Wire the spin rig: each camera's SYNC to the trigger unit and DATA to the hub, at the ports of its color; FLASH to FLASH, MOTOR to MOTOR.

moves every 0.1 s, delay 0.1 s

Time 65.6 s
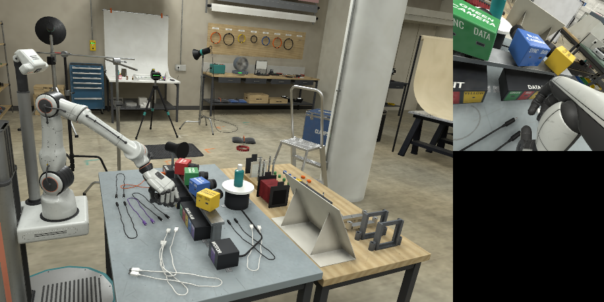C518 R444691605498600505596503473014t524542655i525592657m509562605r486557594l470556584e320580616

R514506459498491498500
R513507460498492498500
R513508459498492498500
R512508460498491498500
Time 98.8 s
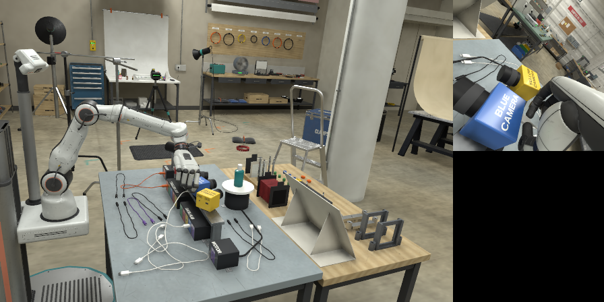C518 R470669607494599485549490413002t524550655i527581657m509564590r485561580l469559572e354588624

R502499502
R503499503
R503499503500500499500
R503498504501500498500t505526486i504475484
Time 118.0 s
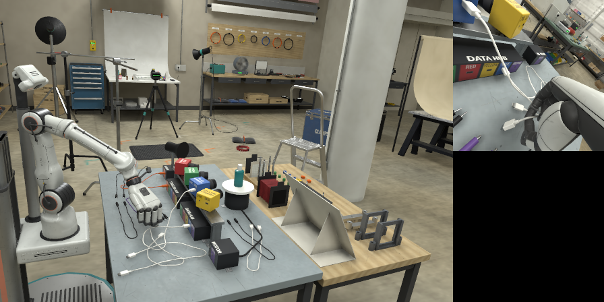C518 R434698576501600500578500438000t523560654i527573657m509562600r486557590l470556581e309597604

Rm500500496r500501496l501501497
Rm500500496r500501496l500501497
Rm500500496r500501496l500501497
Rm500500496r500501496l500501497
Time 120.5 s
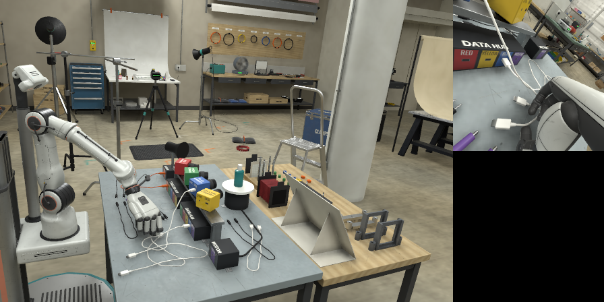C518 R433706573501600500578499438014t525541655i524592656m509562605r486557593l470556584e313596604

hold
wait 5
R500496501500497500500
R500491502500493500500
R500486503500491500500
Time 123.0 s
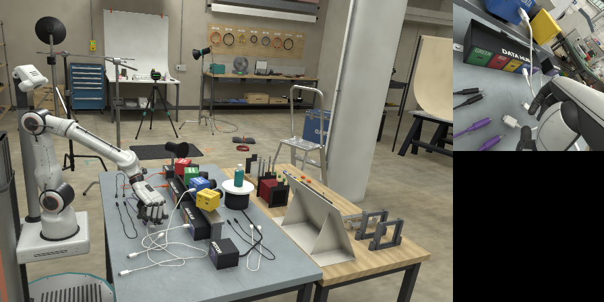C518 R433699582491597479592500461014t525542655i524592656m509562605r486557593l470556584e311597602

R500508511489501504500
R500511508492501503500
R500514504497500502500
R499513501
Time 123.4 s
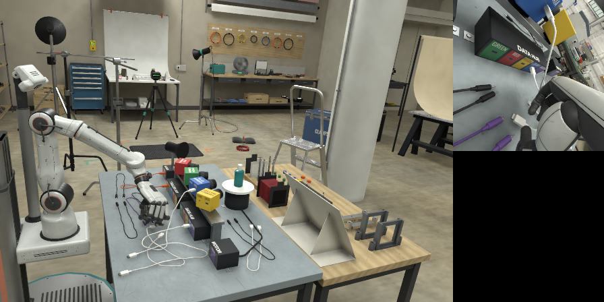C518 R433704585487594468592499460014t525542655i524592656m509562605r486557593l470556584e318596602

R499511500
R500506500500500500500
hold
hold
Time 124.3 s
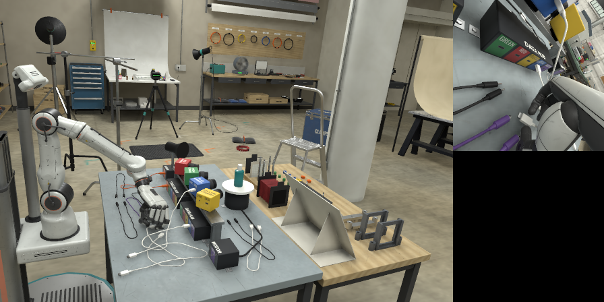C518 R433707585486594468592500460012t525543655i525591657m509562605r486557593l470556584e320596602

Rt500503500i501495500
Rt500502500i500495500
Ri500495500
Rt499503500i500495500
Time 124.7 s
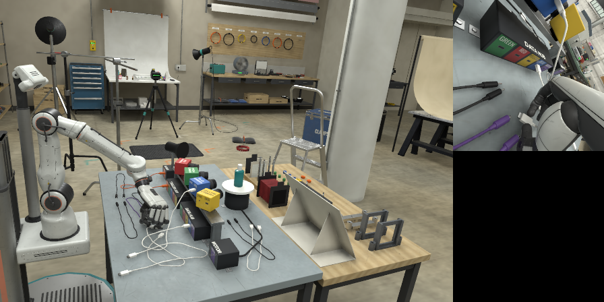C518 R433707585486594468592500460005t525547655i525585657m509562605r486557593l470556584e320596602

Rt500503500i500499500
Rt500501499i500498499m500500499
Rt501502498i501497498m500500496r500500496l501500497
Rm500499495
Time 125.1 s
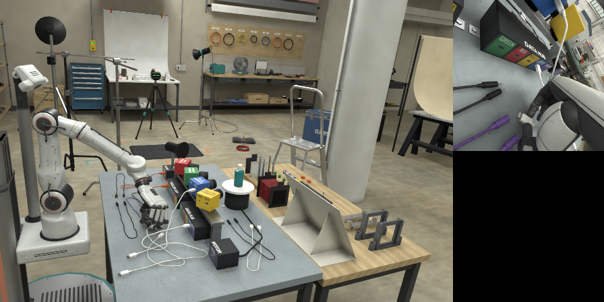C518 R433707585486594468592500460003t524548655i525584657m509562605r486557593l470556584e320596602

Rt501504498i501495498m500500495r500500496l501501496
Rt500504499m500500495r500500496l501501496
Rm500500496r500500496
Ri500497499m500500496r500501496l500501497
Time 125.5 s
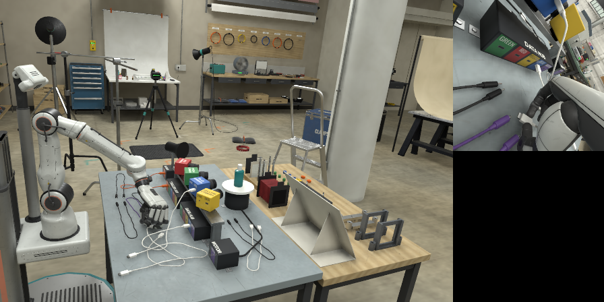C518 R433707585486594468592500460002t525548654i526582656m509562598r486557588l470557579e320596602

R499498499t500505498i500496498m500500496r500501496l500501497
R499491499t501507497i501493497m500500496r500501496l500501497
R500483500500501500500m500501496r500501496l500501497
R501479499502504499500t501508497i501492497m500501497l500501497
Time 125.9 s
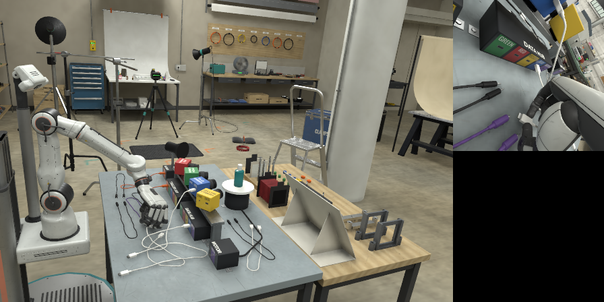C518 R433704585486594468591500460002t524549654i526582657m509562593r486558583l469558575e318596602

R501482497503508498500m500501497r500502498
R501488496505512497500m500502498r499502498
R502494496506516497500
R502496495506517496500
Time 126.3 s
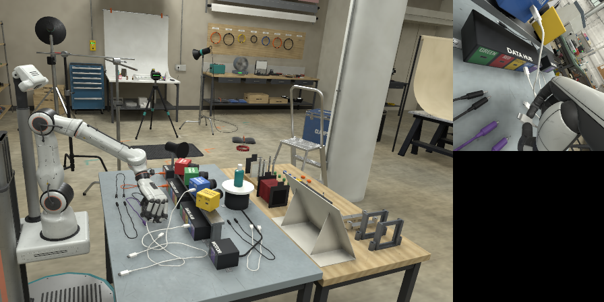C518 R433698584486596476585499447003t524549654i526582657m509564590r486560580l469559573e317596602

R501497495506517495500
R501496495506517495500
R501496495505517495500
R501496496504516495500
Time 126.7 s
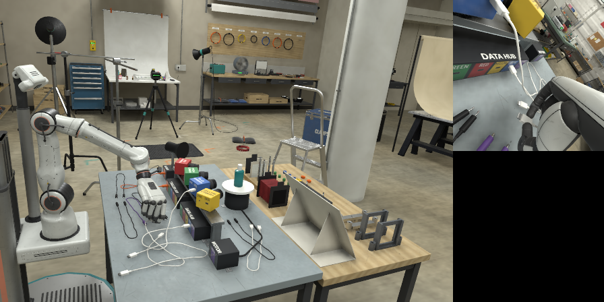C518 R434696583489599489568499426003t524549654i526582657m509564589r485560580l469559572e319596602

R500496496504516494500
R500497496504517494500
R500497496503516494500
R500498497502512495500
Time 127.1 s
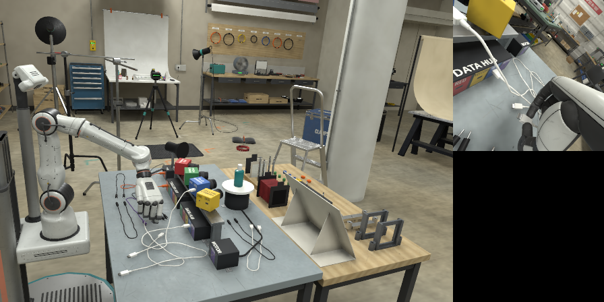C518 R435695582497600497547499412003t524549654i526582657m509564589r485560580l469559572e320596602

R500498498501508496500
R500499499501504498500
hold
hold
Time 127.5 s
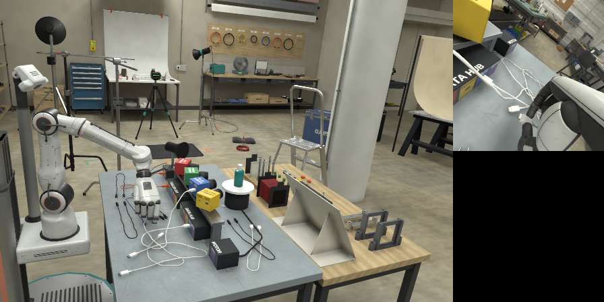C518 R435695581502600499537499407003t524549654i526582657m509564589r485560580l469559572e320596602

R501500501
R508503504499501500500t502514494i503487492m500499501r500500501l501500501
R517506507t503522489i504479487m500499502
R526510512499501500500t504526487i505476485m500499501r500501500
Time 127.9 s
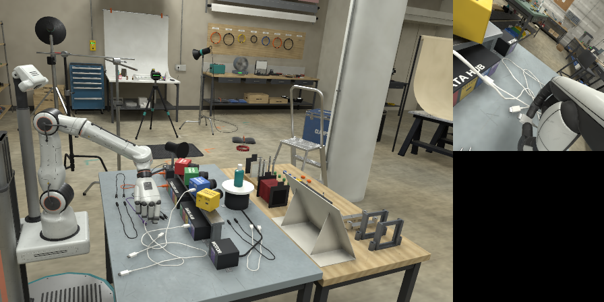C518 R438695582502600498536498407002t525549654i526582657m509564590r486560581l469559573e325596603

R531512514i504475484m500500499r500501499
R532511514500501499500l500500499
R530507513500501499500
R525503511500501499500t504526486i505474484r500501499
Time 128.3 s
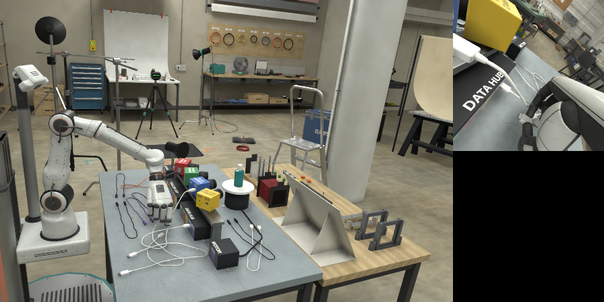C518 R451700587501600497535497406002t524550654i526582657m509563590r486561580l469559573e341598605

R518501508
R509499505
R502499502
hold
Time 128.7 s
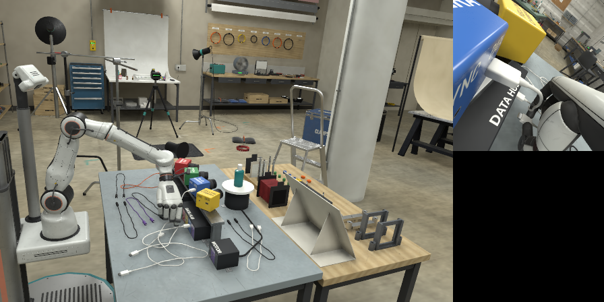C518 R458701590501600497534497406002t524550655i525582657m509563589r486561580l469559572e346599606

hold
hold
hold
R499498499
hold
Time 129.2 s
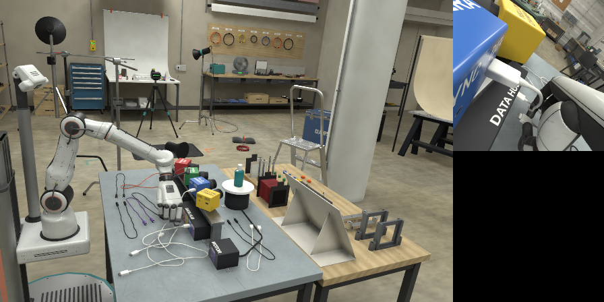C518 R458701590502600497534497406002t524550655i525582657m509563589r486561580l469559572e346599606

hold
hold
R506499503499500500500
R513499506499500501500
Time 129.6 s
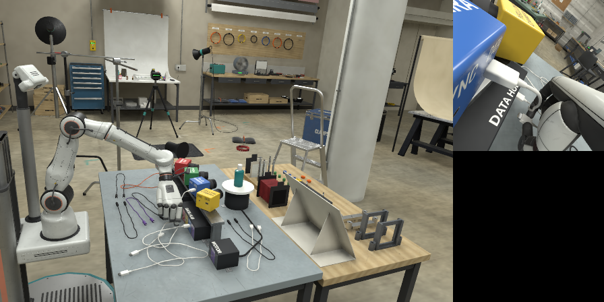C518 R459700591502600497534496406002t524550655i525582657m509563589r486561580l469559572e347599606

R514500506499500502500
R510500505
R505500503
hold
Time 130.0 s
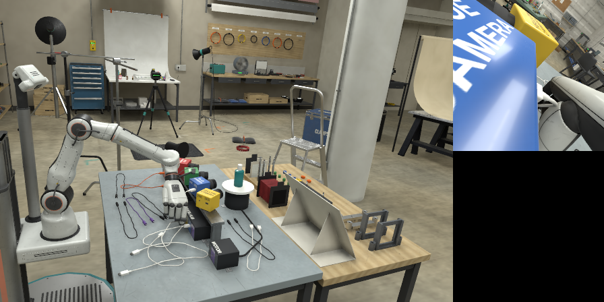C518 R463701592500600496534496406002t524550655i525582657m509563589r486561580l469559572e352601608

hold
hold
R502499501
R504499501
R505500502499499500500
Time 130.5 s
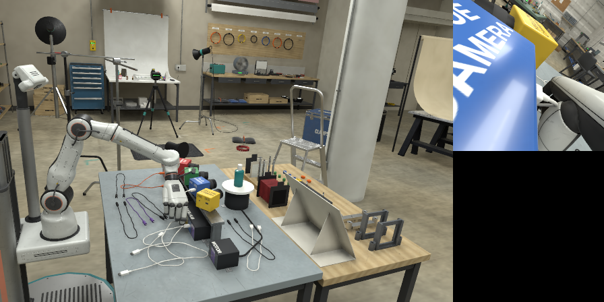C518 R464700593501600496534496406002t524550655i525582657m509563589r486561580l469559572e353601608

R505501503
R505500503500500499500
R505500503500500498500
R504500503
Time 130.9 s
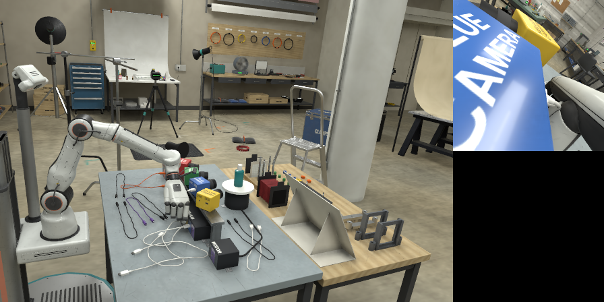C518 R465700593503600496533495406002t523550654i525582658m509563589r486561580l469559572e353601608

hold
hold
hold
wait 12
R503500504499500500500
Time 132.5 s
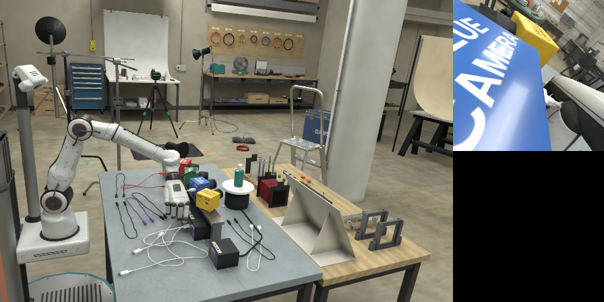C518 R466700593504600496533495406001t522550654i525582658m509563589r486561580l469559572e353601608

R504500505499500499500
R505500506500500498500
R507499507500500498500
R508499508499500499500
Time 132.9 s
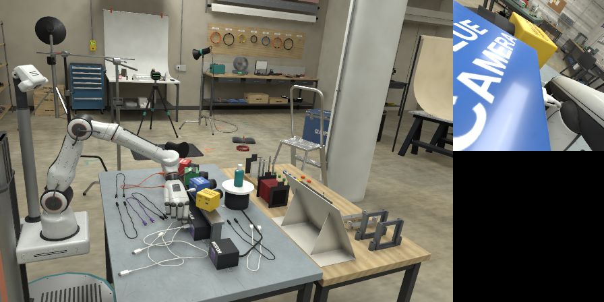C518 R466700594507600496531494405000t521551654i525582658m509563589r486561580l469559572e353601608

R509499508499499499500
hold
R506499506499499500500
hold
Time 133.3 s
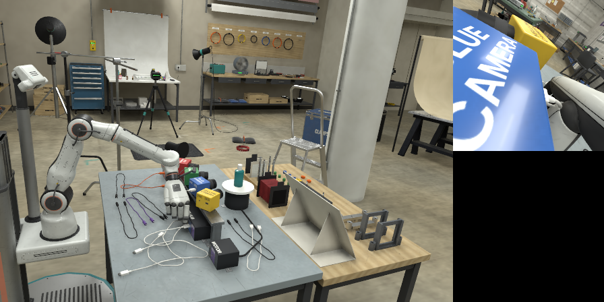C518 R467700594509599496531493405000t520551654i525582658m509563589r486561580l469559572e353601608

hold
R502499502
R498499499
R498499499
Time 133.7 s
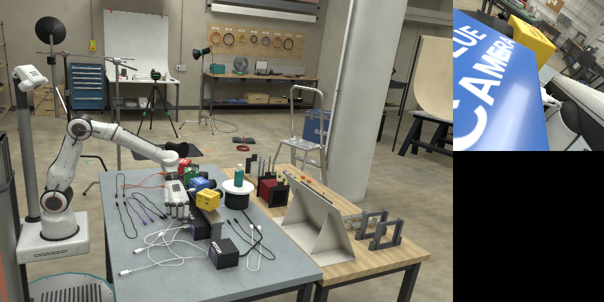C518 R467700594510599496531493405001t522551654i525582658m509563589r486561580l469559572e352601608

hold
hold
Rt505523488i505476485m500500501r500499500l500500501
Rt504511494i502489492m500499506r500499502l501499502
Rt503496500i500504498m500499508r500498507l501498506
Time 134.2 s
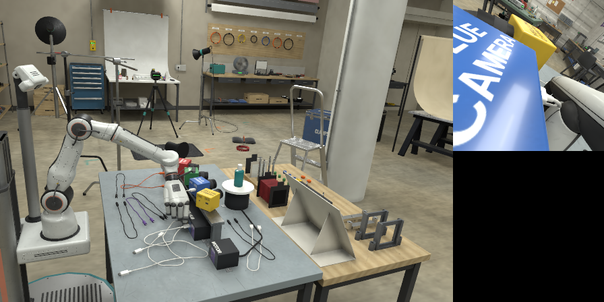C518 R467701594509600496532493405001t522551654i526582658m509563590r486561580l468559573e352601608

Rt502491501i499509499m500497512r500497508l501497507
Rt503490502i499510500m500500504r500498506
Rt501492501i499509501m500500503
Rt501495500i499506500m500500503r500500503l501500502
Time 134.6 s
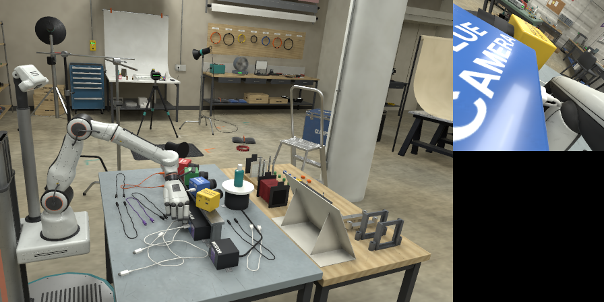C518 R467700594509600496532493405013t525542655i525590656m509561600r486558588l469556580e352601608

Ri499505500m500500506l501500502
Rr500500503l501500502
Rt500501500r500500503l500500503
Rt500506499i500499500m500501500r500499502
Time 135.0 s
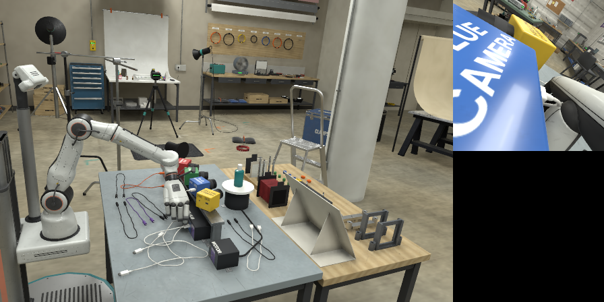C518 R467700594509600496532493406018t525538655i524594656m509562605r486558591l470556582e352601608

Rt500512497i501493498m500500496r500500498l500500499
R498495499t501516495i502487496m500499495r500500496l501501496
R496488499t502517494i503485494m500500495r500500496
R491480497t501510496i502491496m500500495r500500496l501501496
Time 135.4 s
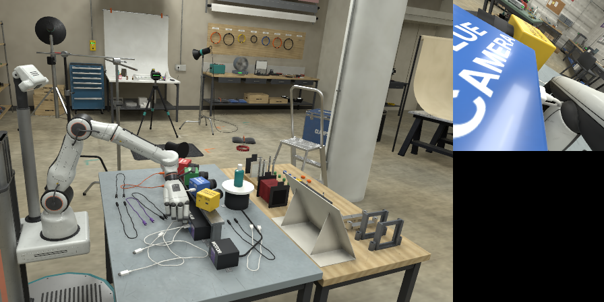C518 R466699594509600496532493406001t525551652i526585653m509561601r486558590l470556581e350600608

R484475493t500505499i500497500m500500495r500500496l501501497
R481476491t499497503i499503504m500500496r500501496l501501497
R483482491t498483506i497512506m499500508r500499507l501497505
R488489494i498511504l501497505
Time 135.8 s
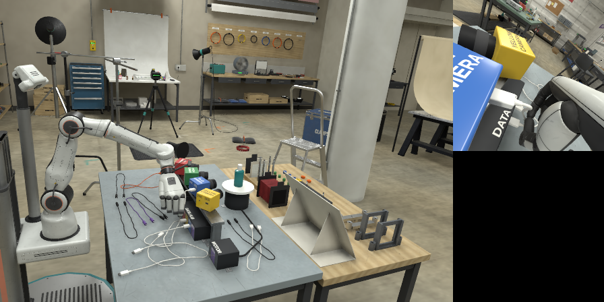C518 R460690591509599495532493406000t525556651i526581653m509561596r486558585l470558577e341598606

hold
Rl500500502
hold
Rl500501502
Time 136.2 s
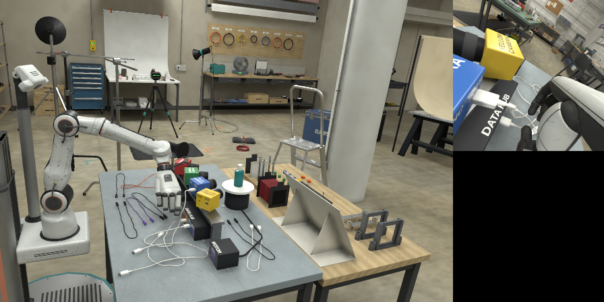C518 R458688590509600495532493406014t524541655i525591657m508561605r486557594l470555583e340597606

R499499499499500498500t500503500i500497500
R500501500497499495500
R500504500495497491500
R500506500494496487500
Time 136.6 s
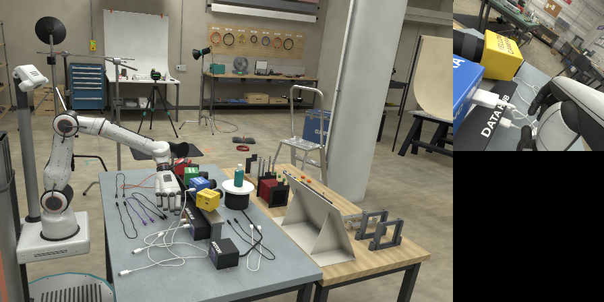C518 R458689590513599492533488406010t524544655i525590657m508561605r486557594l470555585e338597605

R501508499494496485500
R502512500494495485500
R503516502495495489500
R503519502497498494500
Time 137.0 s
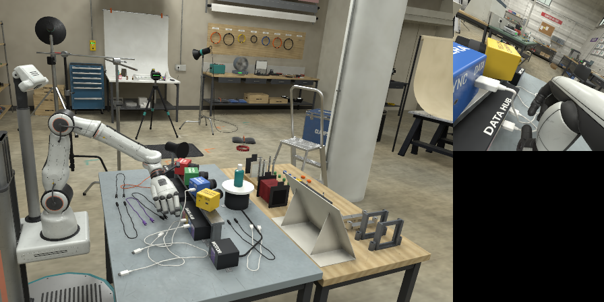C518 R460693590534593484535472411010t524544655i525589657m508561605r486557594l470555585e334597605

R504519502
R504516502
R502511501
hold
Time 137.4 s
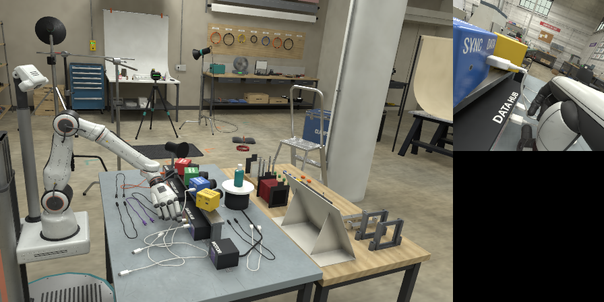C518 R463700590537591482535469412010t524544655i525589657m508561605r486557594l470555585e340598607

hold
hold
Rt500503500i500495500
hold
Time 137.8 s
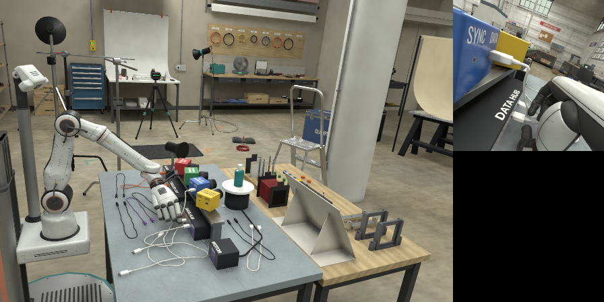C518 R463701590537591482535469411009t524545655i525589657m508561605r486557594l470555585e340598607

Rt500503500i501495500
Rt500503500i501494500
R500500500t500503500i501494500
Rt500503500i500494500
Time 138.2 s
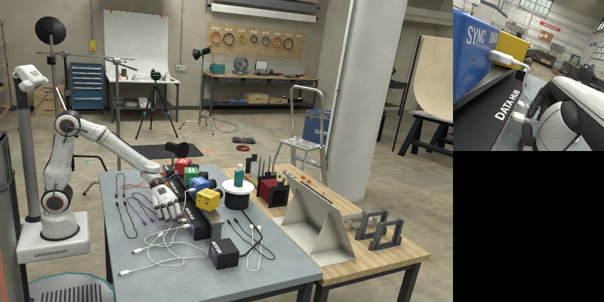C518 R463701590537591482535469411002t524549655i526582658m508561605r486557594l470555585e340598607

Rt500504499i500494499
Rt500504500i500494499
Rt500504500i501494499m500501501
Rt500499500i501494499
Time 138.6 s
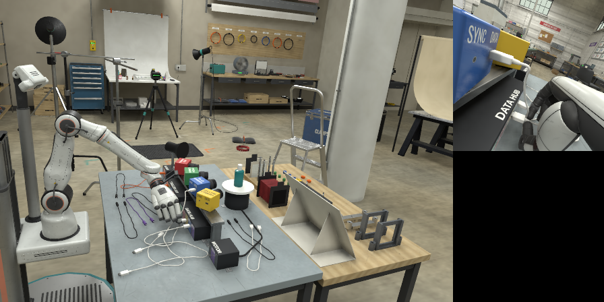C518 R463701590537591482535469411000t524552655i526578658m509561605r486557594l470555585e340598607

Ri501493498
Rt501503498i501496497
Rt502514494i503488492m500500497r499501497l500500497
Rt502518492i503485490m500500495r500500496l501500496
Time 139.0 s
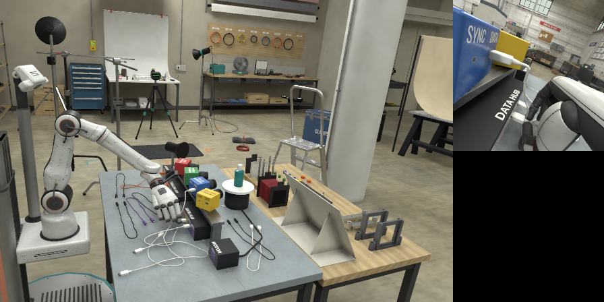C518 R463701590537591482535469411000t525552654i527576657m509562605r486557593l470555584e340598607

Rr500500496
Rt502517492i501482489m500500495r500500496l501501496
R500499501500499500500t502519490i501480487m500500496r500500496
Rt502521488i501478485m500500496r500500496l501501497
